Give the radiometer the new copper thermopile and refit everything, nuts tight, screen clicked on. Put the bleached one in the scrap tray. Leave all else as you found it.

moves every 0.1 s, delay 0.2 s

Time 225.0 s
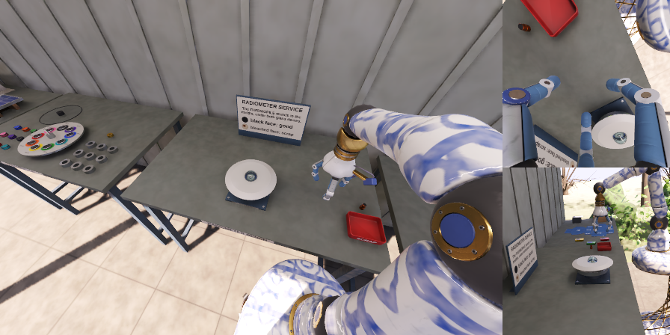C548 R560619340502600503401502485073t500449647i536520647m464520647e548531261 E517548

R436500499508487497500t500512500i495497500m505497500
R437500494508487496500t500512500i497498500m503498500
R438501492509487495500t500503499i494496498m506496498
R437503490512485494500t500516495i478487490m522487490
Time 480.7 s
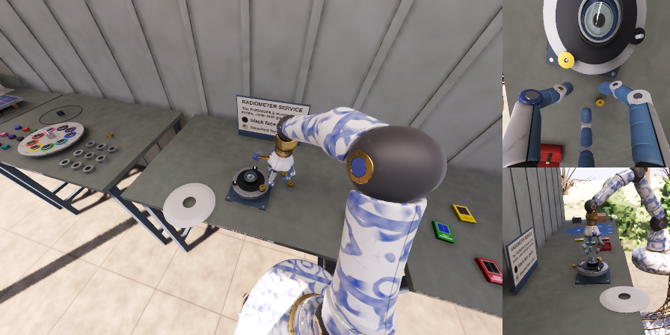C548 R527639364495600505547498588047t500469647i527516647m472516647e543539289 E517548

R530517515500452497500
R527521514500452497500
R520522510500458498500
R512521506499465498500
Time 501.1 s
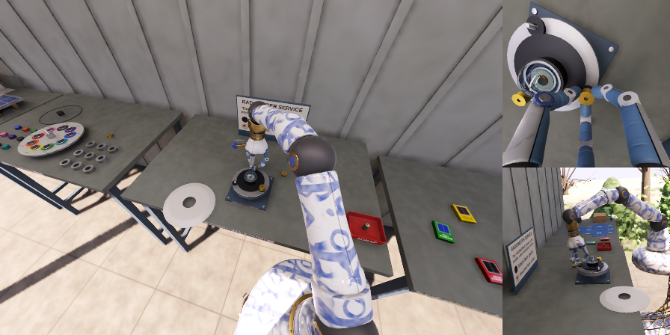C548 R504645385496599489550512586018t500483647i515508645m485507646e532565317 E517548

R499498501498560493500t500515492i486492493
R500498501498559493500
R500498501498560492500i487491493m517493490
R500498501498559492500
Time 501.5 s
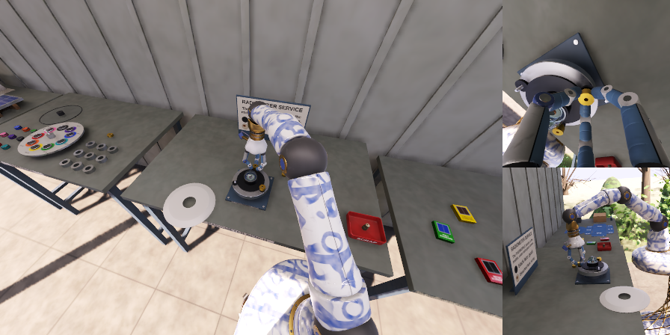C548 R504645385496599489599506515018t500484647i514509645m484508647e527565316 E517548

R500498501498559493500
R500498500498556494500
R500498500499534496500
R501498500500512498500
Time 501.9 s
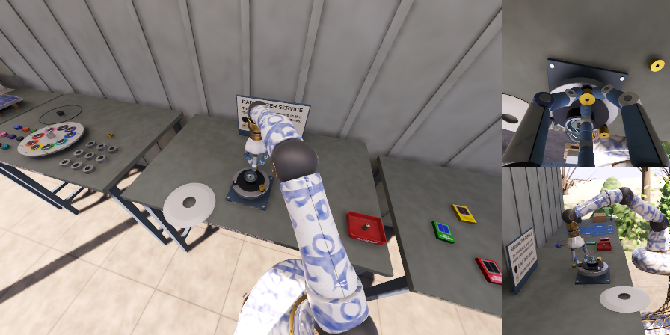C548 R504645386496599489574495433018t500485646i515509646m484509647e522566315 E517548

R501498500t500511495i488491494m514493492
R501498500500500500500t500509496i490492495m512494494
Rt500507497i492494496m510495495
R501498500500498500500t500503499i497498499m503498499
R500497500500494501500t500500499i500501500m500501500
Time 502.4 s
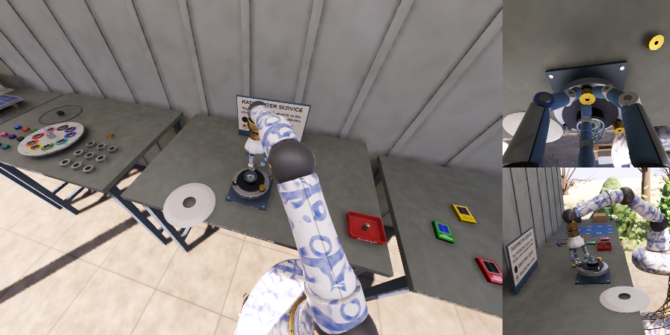C548 R504645386496599489559493419019t500484646i516509646m485509647e521566314 E517548

R500496500500484502500t500499500i501501500m499501500
R501496500500472503500t500498499i501500499m499501499
R501497500501458505500t500498500i502500499m499501499e512498503
R500498500501448507500t500496500i503501500m498502499
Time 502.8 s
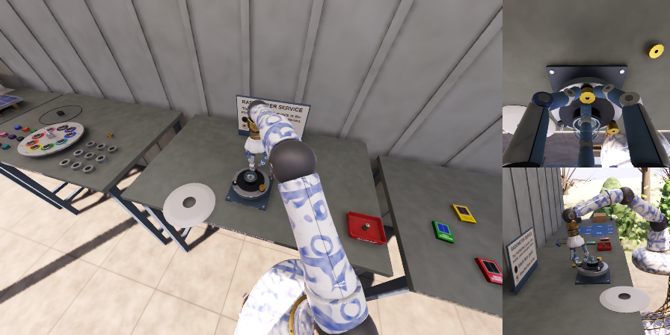C548 R504644386497599489572495431023t500483646i517511647m482510648e521566314 E517548

R501498500502443507500t500497500
R500498499502442507500t500497500i501501500m497502500
R500498499502443507500t500498500
R500500500501443507500m499500500
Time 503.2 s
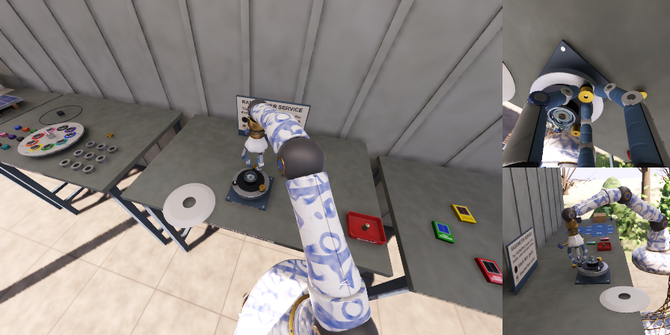C548 R504643386497599489600504502028t500479646i520511646m481511647e526565315 E517548

R500500500501442507500t500499500i501500500
R500500500501442507500i501500501
R500500500502443507500t500499500
R500500500502443507500
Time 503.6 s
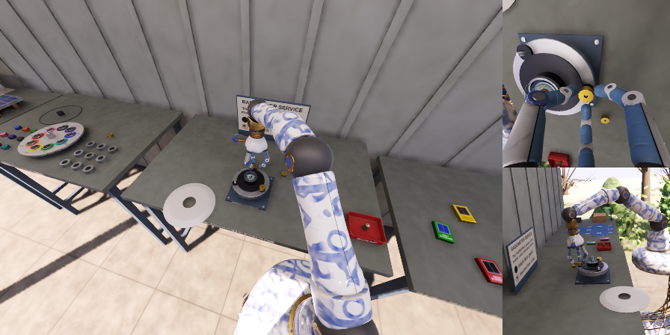C548 R504643386497599489571510570030t500477646i520511646m479512647e530565316 E517548

R500499499501443507500
R500500499501442507500
R500500500501443507500
R500500500501443507500
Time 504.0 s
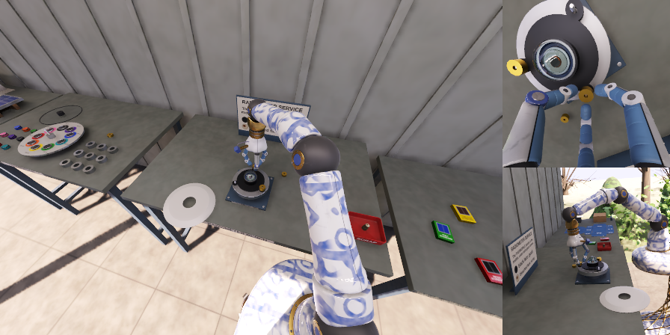C548 R504643386497599489481510598032t500477646i521512647m479512647e534566318 E517548

R500500500502443507500
R500500500502442507500
R500500500501442507500
R500500500501443507500
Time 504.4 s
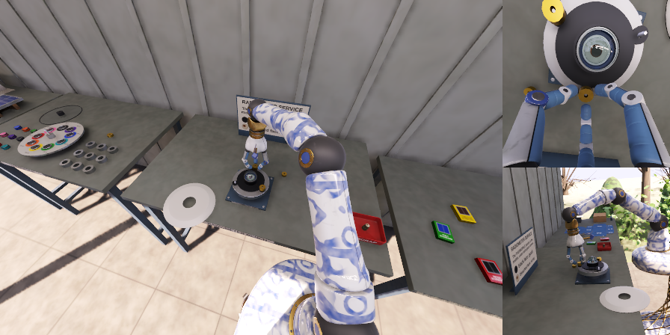C548 R504643386496599489413502550032t500477646i521512647m479512647e538567319 E517548

R501500500502442507500
R500499499502442507500
R500501500501442507500
R500503500501442507500e511509505
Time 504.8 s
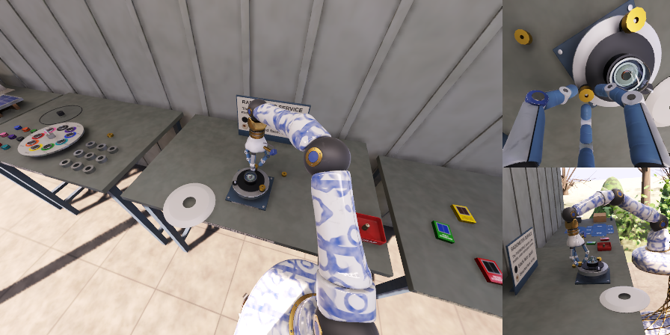C548 R504643386497599489406493466032t500477646i521512647m479512647e542569320 E517548

R500503500502442508500
R500502500502442507500
R500502500502442507500
R500502500501447507500
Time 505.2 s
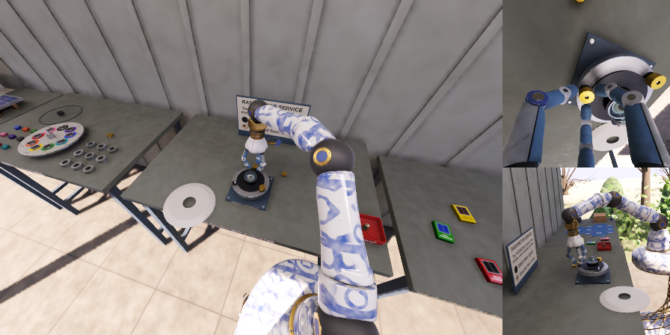C548 R504644386496599489466488407032t500477646i521512647m479512647e546572322 E517548

R500501499501467504500
hold
R500500500500498500500
hold
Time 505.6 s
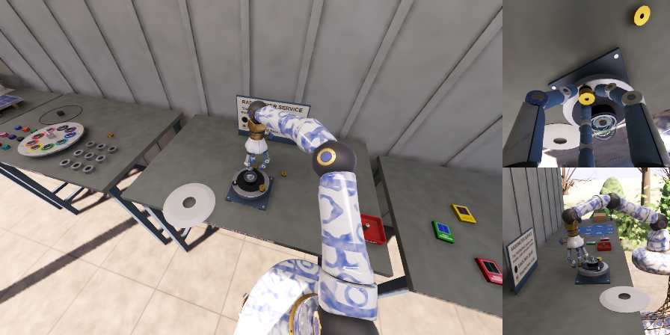C548 R504644386496599489526490404032t500477646i521512647m479512647e549575323 E517548

hold
R500500499500502500500t500502500i497499500m503499500
R500500499500506500500t500508500i495497500m508496500
R500500500500516498500t500510500m509495500
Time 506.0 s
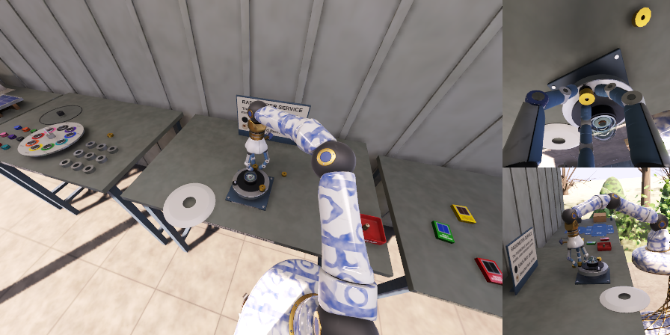C548 R504644386497599488528490404031t500477646i521512647m479512647e549575324 E517548

R500500500499528497500t500504501i495497500m505497500
R500500500499542495500t500501500i498499499
R500500500498552494500t500510495i485493492m513491492
R500500500498556493500t500520489i474486483m524484483
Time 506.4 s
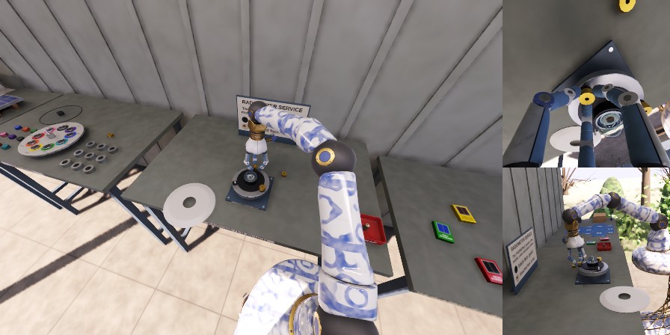C548 R504645386496599489497488401021t500482647i517509648m485510648e548574323 E517548

R500500500498558493500t500526483i467483475m531480474e493495497
R500499500498558493500m530480476
R500498500498557493500t500525485m528480477
R500498500498557492500t500524485m527479477
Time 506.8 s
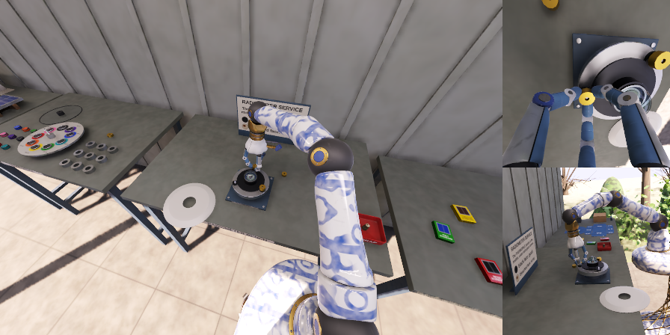C548 R504645386496599489430489429018t500484646i516508646m487510646e545571322 E517548

R500498500498557493500m526479478
R500498500498557493500
R500498499498557493500
R500498499498557493500m525479480
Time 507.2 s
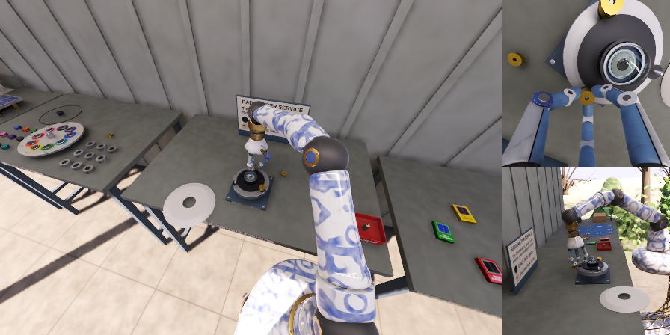C548 R504645386496599489402498517017t500484646i516508646m489510645e541569320 E517548

R500497499498557493500
R499497499498557493500
R499498499498556493500
R499498499498546494500t500527484i469486478m525479480
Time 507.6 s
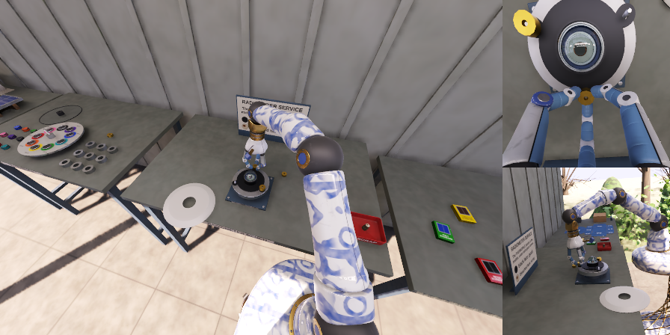C548 R504645386496599489449507586017t500483646i515507646m488509645e537567318 E517548

R499497499498537495500
R500497499498532496500e498501500
R500498499499532496500
R499498499499532496500t500527483i471485479m526479479
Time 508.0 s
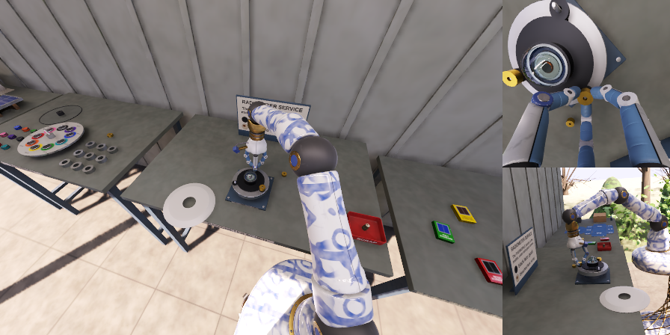C548 R504645386497599489512511599017t500482647i514508645m486508646e533566317 E517548

R499498499499531497500
R499498500498531497500
R499498500498532497500
R499498500499532496500
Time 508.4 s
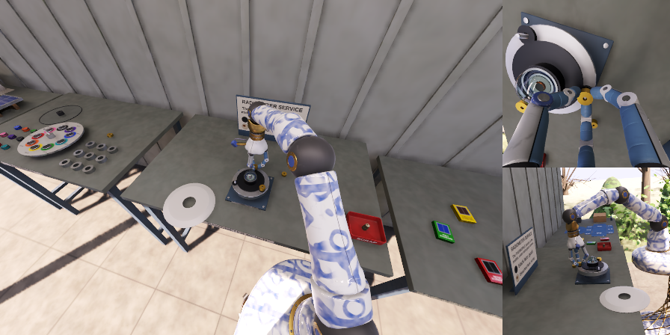C548 R504645386496599489557511582017t500482647i514507645m487508646e531565317 E517548

R499498500499530496500i472486480m525477478
R499498500499523497500
R500500500500498500500i470488480m523474478
hold
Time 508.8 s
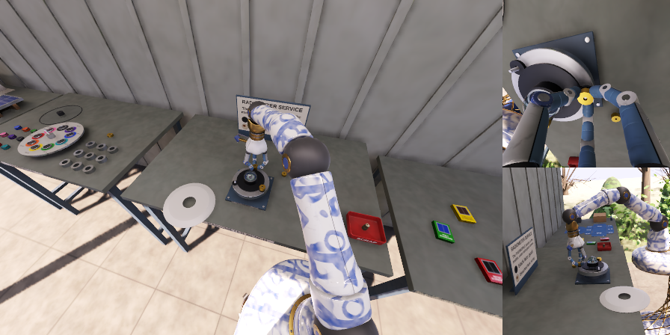C548 R504645386497599489585509552017t500483646i515505645m488511646e529566316 E517548

R500500500500495501500i470489480m522473478
hold
hold
Rt500523486i475489484m521476481
